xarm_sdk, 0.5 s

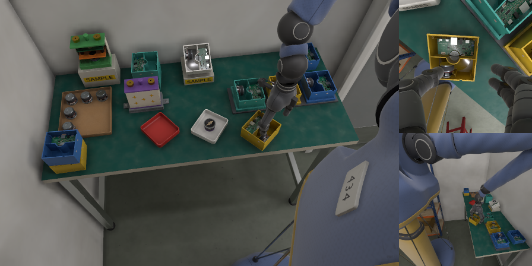R 219 -516 82, 1 1 -100, -44 -90 -2, 91, tips 0 -55 179, 15 59 178, -15 59 178. Base. Camera 286 126 980, 15 -50 -85, -96 -27 -1
arm.set_servo_cartesian([219.3, -515.8, 82.3, -179.1, -0.4, -25.9])
arm.set_gripper_position(510)
arm.move_thumb(0.0, -54.7, 178.6)
arm.move_index(15.2, 59.0, 178.0)
arm.move_middle(-15.2, 59.4, 177.9)
base.move(0.0, 0.0, 0.0)

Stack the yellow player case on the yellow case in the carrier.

arm.set_servo_cartesian([253.1, -499.0, 88.1, -180.0, -0.3, -25.8])
arm.set_gripper_position(545)
arm.move_thumb(0.0, -60.7, 176.6)
arm.move_index(15.2, 59.3, 178.0)
arm.move_middle(-15.2, 59.7, 177.8)
base.move(-0.1, 0.1, 0.0)
